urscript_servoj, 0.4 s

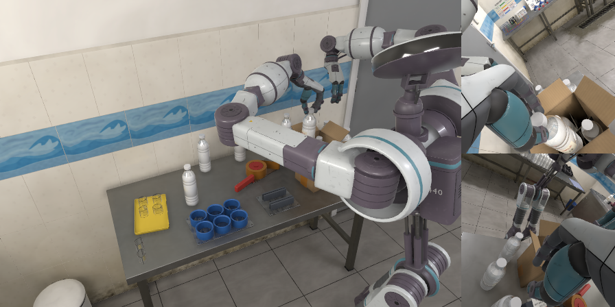R joints -48 120 48 79 138 -99 -124, 598 -496 1165, 0 -1 -100, -70 71 0, 29, tips 21 33 153, 29 82 154, 6 82 155. L joints 102 10 -82 88 109 -66 -34, 569 -265 1196, 2 0 -100, 34 94 0, 19, tips 21 -35 153, 29 -76 154, 6 -71 153. Torso joints 545. Base. Camera -295 951 1942, 64 -54 -55, -67 -74 -5
servoj([-0.8308, 2.0915, 0.8329, 1.3742, 2.4053, -1.7334, -2.1666]) # right
rq_move(193) # right
set_thumb([0.021, 0.033, 0.153]) # right
set_index([0.029, 0.082, 0.154]) # right
set_middle([0.006, 0.082, 0.155]) # right
servoj([1.7778, 0.1714, -1.4334, 1.5426, 1.8944, -1.1539, -0.6002]) # left
rq_move(215) # left
set_thumb([0.021, -0.035, 0.153]) # left
set_index([0.029, -0.076, 0.154]) # left
set_middle([0.006, -0.071, 0.153]) # left
set_torso([0.545])
set_base([0.000, 0.000, 0.0000])

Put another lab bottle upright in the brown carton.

servoj([-0.8337, 2.0921, 0.8320, 1.3747, 2.4056, -1.7321, -2.1664]) # right
rq_move(194) # right
servoj([1.7464, 0.1747, -1.4557, 1.5482, 1.8657, -1.1340, -0.6075]) # left
rq_move(247) # left
set_thumb([0.024, -0.061, 0.144]) # left
set_index([0.029, -0.057, 0.147]) # left
set_middle([0.007, -0.065, 0.150]) # left
set_base([0.000, 0.000, -0.0001])
